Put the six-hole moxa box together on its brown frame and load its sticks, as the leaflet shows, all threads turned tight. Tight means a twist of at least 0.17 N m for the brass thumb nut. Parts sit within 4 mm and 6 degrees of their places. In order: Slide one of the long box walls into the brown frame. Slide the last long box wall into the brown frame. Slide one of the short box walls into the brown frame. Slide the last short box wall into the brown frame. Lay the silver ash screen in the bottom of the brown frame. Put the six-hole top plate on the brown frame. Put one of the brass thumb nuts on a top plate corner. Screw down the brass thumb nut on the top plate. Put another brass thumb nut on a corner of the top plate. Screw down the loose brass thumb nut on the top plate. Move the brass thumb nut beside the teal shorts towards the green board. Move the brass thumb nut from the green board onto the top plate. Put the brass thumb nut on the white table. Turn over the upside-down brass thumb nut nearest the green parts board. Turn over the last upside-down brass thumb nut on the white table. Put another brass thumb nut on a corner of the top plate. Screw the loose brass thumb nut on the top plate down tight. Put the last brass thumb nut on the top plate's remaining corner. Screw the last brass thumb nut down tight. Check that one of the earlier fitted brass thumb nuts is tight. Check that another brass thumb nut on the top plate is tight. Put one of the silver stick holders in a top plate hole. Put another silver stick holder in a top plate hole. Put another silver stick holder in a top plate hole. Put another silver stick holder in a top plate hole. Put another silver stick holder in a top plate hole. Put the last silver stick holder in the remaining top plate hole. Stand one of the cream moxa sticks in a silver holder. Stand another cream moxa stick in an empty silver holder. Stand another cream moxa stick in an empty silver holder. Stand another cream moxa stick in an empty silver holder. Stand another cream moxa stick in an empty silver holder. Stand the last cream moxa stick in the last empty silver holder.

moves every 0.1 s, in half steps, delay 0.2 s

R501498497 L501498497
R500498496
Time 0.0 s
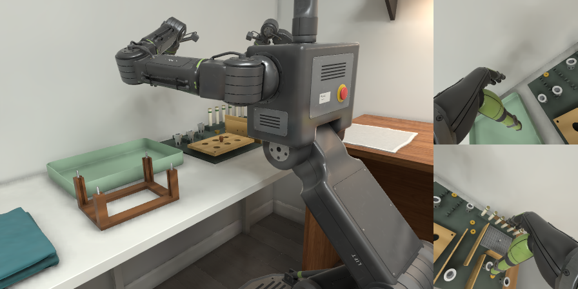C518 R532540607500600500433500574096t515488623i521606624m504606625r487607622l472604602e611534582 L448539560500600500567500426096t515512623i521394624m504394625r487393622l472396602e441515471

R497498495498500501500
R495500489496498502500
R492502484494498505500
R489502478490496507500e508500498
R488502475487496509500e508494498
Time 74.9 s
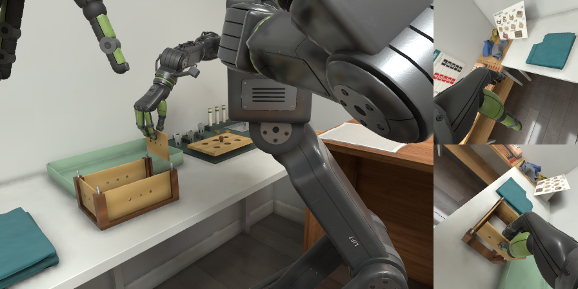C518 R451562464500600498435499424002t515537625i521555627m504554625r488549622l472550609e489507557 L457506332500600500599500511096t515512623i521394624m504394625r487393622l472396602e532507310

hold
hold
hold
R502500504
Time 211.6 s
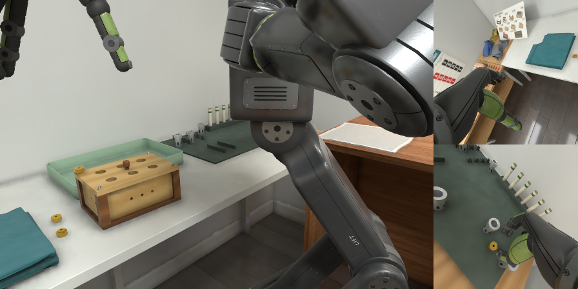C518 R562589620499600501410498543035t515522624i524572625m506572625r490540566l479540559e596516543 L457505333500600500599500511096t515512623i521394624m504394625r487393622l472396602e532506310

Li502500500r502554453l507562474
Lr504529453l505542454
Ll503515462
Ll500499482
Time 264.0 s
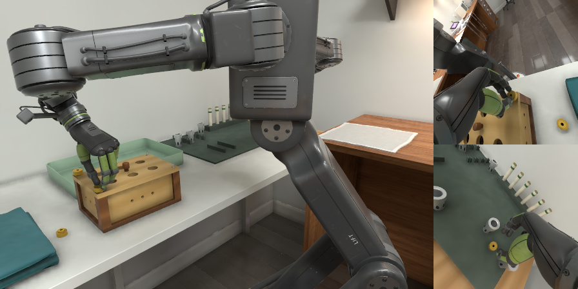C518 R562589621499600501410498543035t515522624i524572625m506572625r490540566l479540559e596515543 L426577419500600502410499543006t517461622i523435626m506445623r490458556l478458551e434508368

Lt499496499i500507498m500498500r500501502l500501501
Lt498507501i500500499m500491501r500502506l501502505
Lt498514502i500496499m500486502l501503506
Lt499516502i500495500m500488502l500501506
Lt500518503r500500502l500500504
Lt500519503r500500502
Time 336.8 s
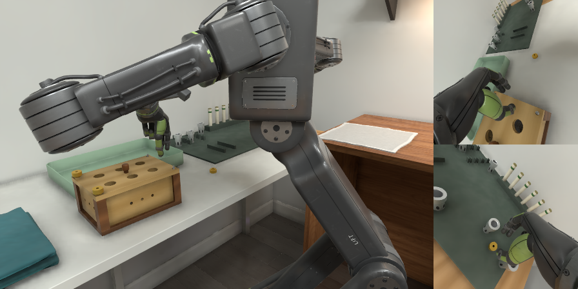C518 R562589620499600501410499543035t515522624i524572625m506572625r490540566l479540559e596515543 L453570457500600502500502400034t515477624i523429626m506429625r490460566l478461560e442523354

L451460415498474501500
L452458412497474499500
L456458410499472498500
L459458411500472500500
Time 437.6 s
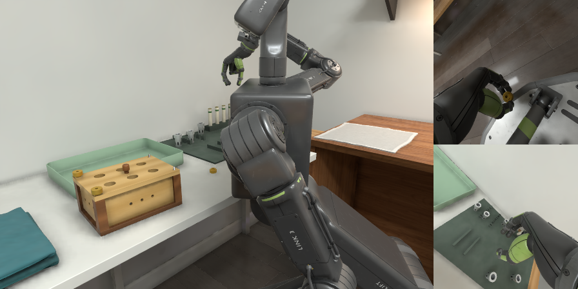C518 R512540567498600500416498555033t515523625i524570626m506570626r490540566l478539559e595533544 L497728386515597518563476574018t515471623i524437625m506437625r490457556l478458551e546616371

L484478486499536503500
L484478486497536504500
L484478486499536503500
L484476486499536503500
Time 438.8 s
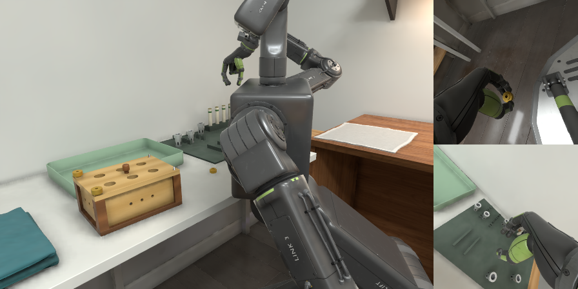C518 R512540567498600500416498555033t515523625i524570626m506570626r490540566l478539559e595533544 L490717379512599501599488502018t515471623i524437625m506437625r490457556l478458551e541606344

L500500500503536510500
L501498502502536508500
L498498501503536510500
L498500501502538508500
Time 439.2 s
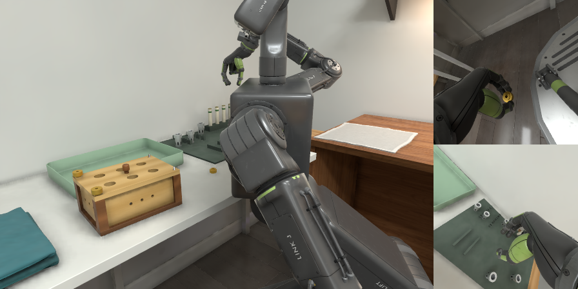C518 R512540567498600500416498555033t515523625i524570626m506570626r490540566l478539559e596533544 L490717379505600500596495474018t515471623i524437625m506437625r490457556l478458551e542605343

L507500496499546503500
L499498498501560502500
L497498499501580502500
L497498499503596501500
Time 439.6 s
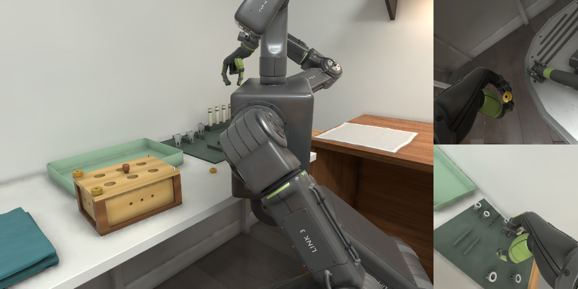C518 R512540567498600500416498555033t515523625i524570626m506570626r490540566l478539559e596533544 L491717379500600500583499444018t515471623i524437625m506437625r490457556l478458551e550607352

L500500500502602499500
L497498499499600498500
L499498498499586498500
L498498496501568497500
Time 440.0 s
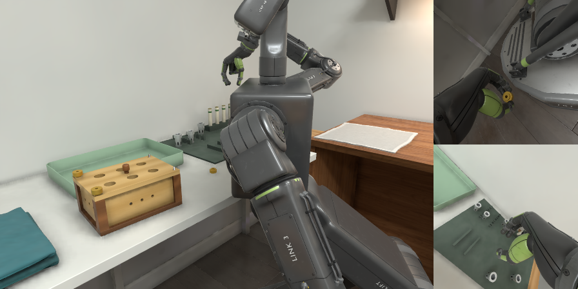C518 R512540567498600500416498555033t515523625i524570626m506570626r490540566l478539559e595533544 L490717379499600500525500403018t515471623i524437625m506437625r490457556l478458551e537608344

L499498498502538499500
L499500498502512499500
L500500500
hold
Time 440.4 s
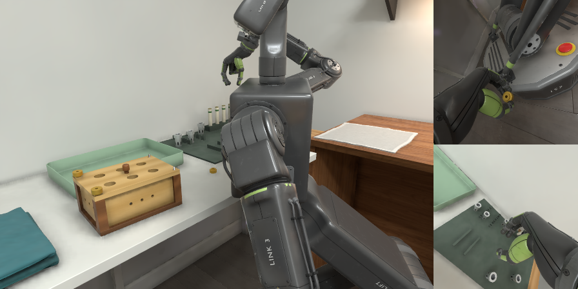C518 R512540567498600500416498555033t515523625i524570626m506570626r490540566l478539559e596533544 L490717379499600500484500401018t515471623i524437625m506437625r490457556l478458551e525609340

L497494499
L491476487500498500500
L484454472500496500500
L478436464500492500500
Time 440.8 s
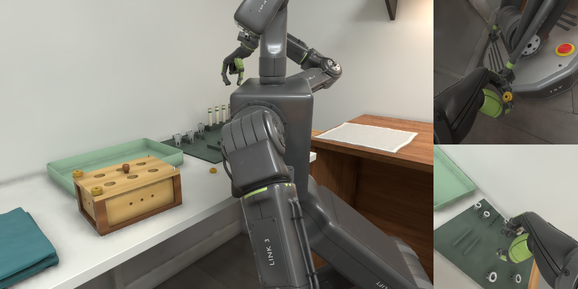C518 R512540567498600500416498555033t515523625i524570626m506570626r490540566l478539559e596533544 L490716378500600500485500401018t515471623i524437625m506437625r490457556l478458551e524609340

L474426457499492498500
L473422453499492498500
L472420451500490500500e497434444
L474420452502490499500
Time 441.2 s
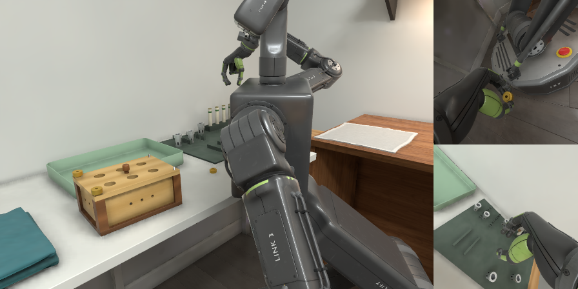C518 R512540567498600500416498555033t515523625i524570626m506570626r490540566l478539559e596533544 L484699368500600500491500400018t515471623i524437625m506437625r490457556l478458551e526597327

L474420452502492499500
L473422455500492500500
L474424457500490500500
L476424460500490500500
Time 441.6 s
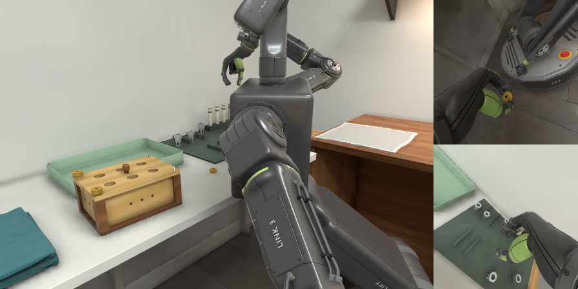C518 R512540566498600500416498555033t515523625i524570626m506570626r490540566l478539559e596533544 L480683359500600500496500400018t515471623i524437625m506437625r490457556l478458551e525585319

L477422467500490500500e519450484
L477420471500490500500e543476501
L477418471499488498500e558498514
L480416472499486498500e561516524
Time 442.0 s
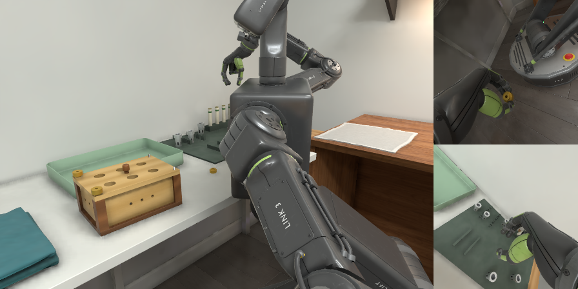C518 R512540566498600500416498555033t515523625i524570626m506570626r490540566l478539559e596533544 L475666351500600500504500400018t515471623i524437625m506437625r490457556l478458551e527572313

L481416476499486498500e556526528
L482414482499486498500e546532531
L481412485499484498500e535542534
L482410486500482500500e524546535
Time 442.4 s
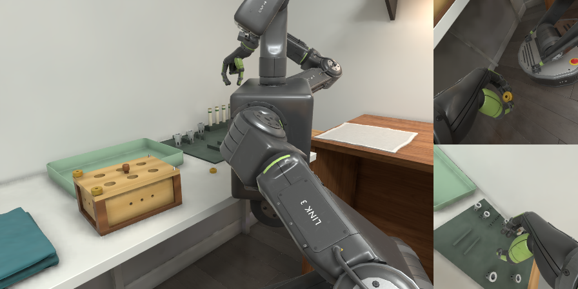C518 R512540566498600500416498555033t515523625i524570626m506570626r490540566l478539559e596533544 L471648346500600500513500401018t515471623i524437625m506437625r490457556l478458551e538574317

L484410490500484500500e509548531
L484406490499484498500e495536518
L483406488499482498500
L484406490501482497500
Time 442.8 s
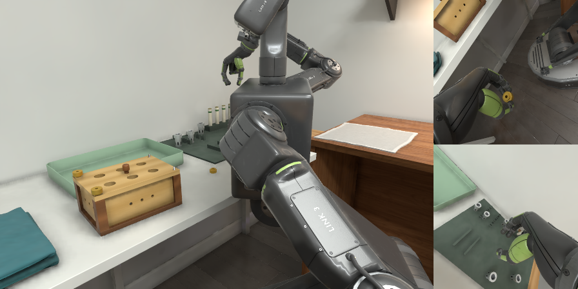C518 R512540566498600500416498555033t515523625i524570626m506570626r490540566l478539559e595533544 L467628343499600500525500403018t515471623i524437625m506437625r490457556l478458551e543584324

L484404490502482499500
L484404490500484500500
L482406491499484498500
L482406491500482500500
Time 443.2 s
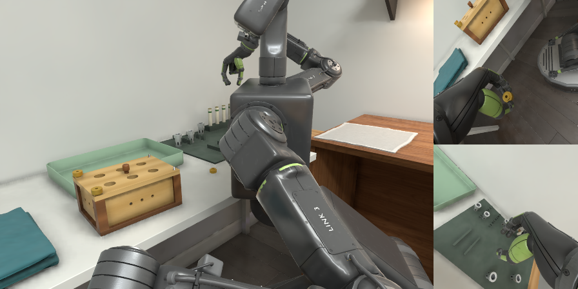C518 R512540566498600500416498555033t515523625i524570626m506570626r490540566l478539559e595533544 L464606341500600500538500407018t515471623i524437625m506437625r490457556l478458551e540583322

L482408491500484500500
L485422492500486500500i499507498m500504499e472470478
L488440495502490499500e480474483
L495468498501494497500
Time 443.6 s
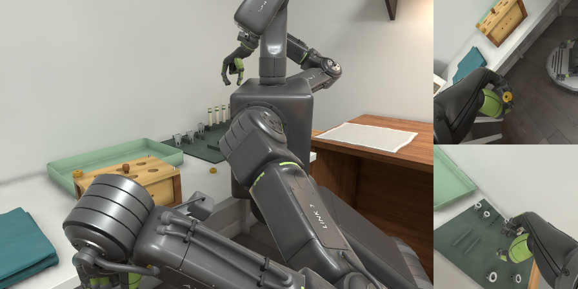C518 R512540566498600500416498555033t515523625i524570626m506570626r490540566l478539559e595533544 L461586339499600500548500412018t515471623i524437625m506437625r490457556l478458551e533578317

L496490500
L497500499500500500500
hold
hold
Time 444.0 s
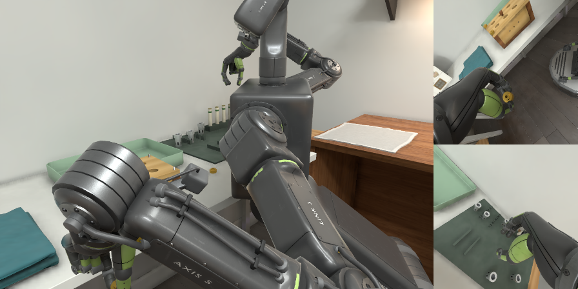C518 R512540566498600500416498555033t515523625i524570626m506570626r490540566l478539559e595533544 L460580338500600500552500414018t515471623i524438625m506437625r490457556l478458551e530574314

L498498501
R498494501e503494496 L498492501e501494502
R498484501e503484496 L498482501e503484501
R498472501e502472499 L498472501e503472501
R498460501e502464499 L498462501e501464502
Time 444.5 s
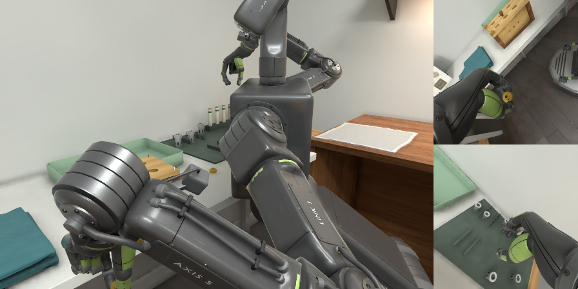C518 R512539566498600500416498555033t515523625i524570626m506570626r490540566l478539559e596532544 L460580338500600500552500414018t515471623i524438625m506437625r490457556l478458551e530574315

R496452502e500456500 L498452501e500458500
R496448502e498454501 L498446501e497456499
R498450501e500456500 L498450501e497456499
R498456501e501458497 L498456501e502458499
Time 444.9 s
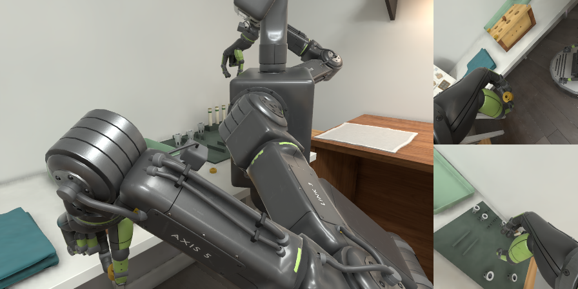C518 R512531566498600500416498555033t515523625i524570626m506570626r490540566l478539559e595524544 L460572338500600500552500414018t515471623i524438625m506437625r490457556l478458551e529566314

R498462501e503462496 L498462501e503462501
R498460501e502462499 L498460501t502492499e501462502
R498456501e502458499 L498456501e500458500
R498458501e501460497 L498458501e503460501
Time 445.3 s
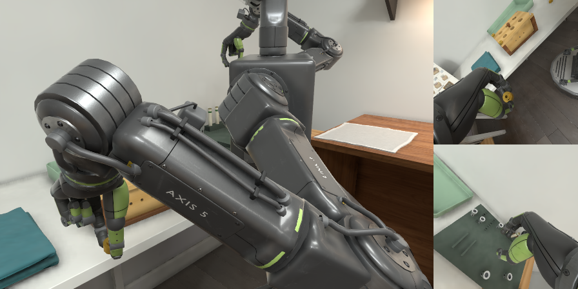C518 R512521566498600500416498555033t515523625i524570626m506570626r490540566l478539559e595515545 L460562338500600500552500414018t515471623i524438625m506437625r490457556l478458551e529556314

R498460501e502462499 L498460501e503462501
R498460501e502460499 L498458501e503460501
R498458501e502458499 L498456501e501458502
R498458501e503458496 L498458501e503458501
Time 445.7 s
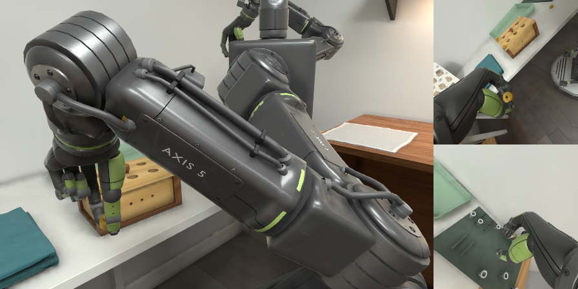C518 R512512566498600500416498555033t515523625i524570626m506570626r490540566l478539559e595506545 L460552338500600500552500414019t516471624i524438625m506438625r490457556l478458551e529547314

R498458501e501458497 L498458501e503460501
R498458501e502460499 L498458501e503460501
R496460502e502460499 L498458501e503460501
R496466500e503462496 L498466501e505462502
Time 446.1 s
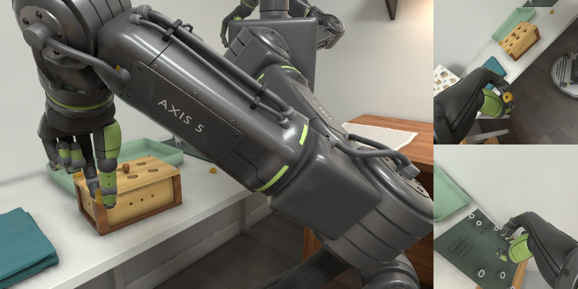C518 R512503566498600500416498555033t515523625i524570626m506570626r490540566l478539559e595496545 L460543338500600500552500414019t516471624i524438625m506438625r490457556l478458551e529538314

R498476501e505472496 L498476501e506470504
R498488501e503486496 L498488501e504486503
hold
hold
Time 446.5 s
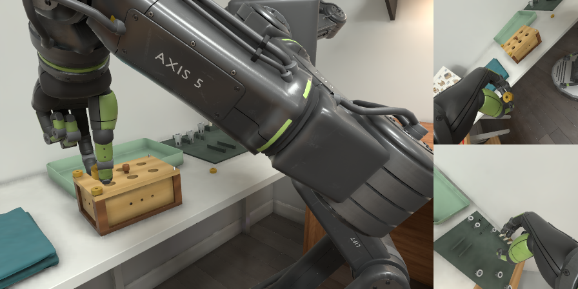C518 R512495566498600500416498555033t515523625i524570626m506570626r490540566l478539559e596488544 L460536338500600500551500414019t516471624i524438625m506438625r490457556l478458551e530530315

hold
R498498501
hold
L496498502
L495500504
L491504509
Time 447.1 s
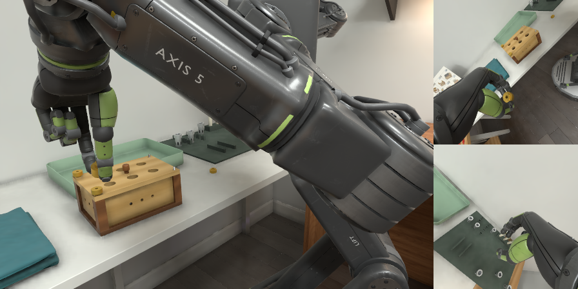C518 R512495566498600500416498555033t515523625i524570626m506570626r490540566l478539559e596488544 L460536338500600500552500414019t516471624i524438625m506438625r490457556l478458551e530529315

L486506516e487510502
L481510520e481516503
L477512527e477516503
L474512533500502500500e471516501
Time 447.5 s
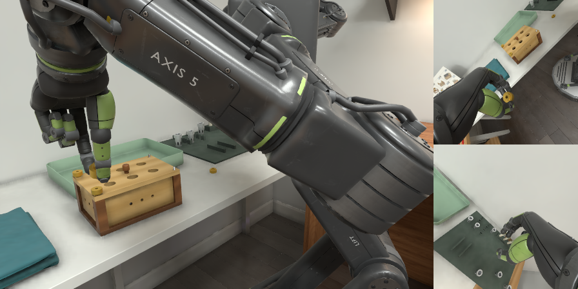C518 R512495566498600500416498555033t515523625i524570626m506570626r490540566l478539559e596488544 L459537340500600500552500414019t516471624i524438625m506438625r490457556l478458551e528530315

L470512539e467516501
L467512543498502501500t500491497i499506498e462516501
L465510546e459516502
L465508551501504502500e453510503
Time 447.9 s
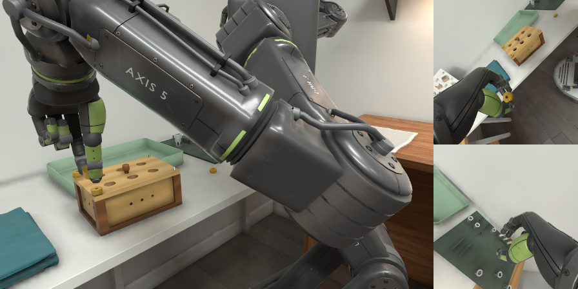C518 R512495566498600500416498555033t515523625i524570626m506570626r490540566l478539559e596488544 L453540347500600500551500414019t516471624i524438625m506438625r490457556l478458551e522533315

L465506555e451508504
L466506557500504500500e448508503
L466504557500504500500e446504504
L467502556501504502500e445502507
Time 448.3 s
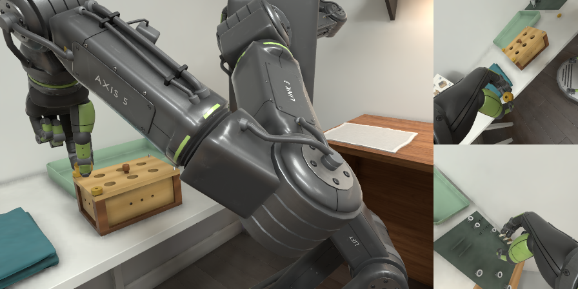C518 R512495566498600500416498555033t515523625i524570626m506570626r490540566l478539559e596488544 L446542358500600500549500413018t515471624i524438625m506437625r490457556l478458551e512536315

L467500556501504502500e446502509
L469498555500504500500e444500509
L473496553502504499500t502491498e447498510
L474496551503504501500e451500513
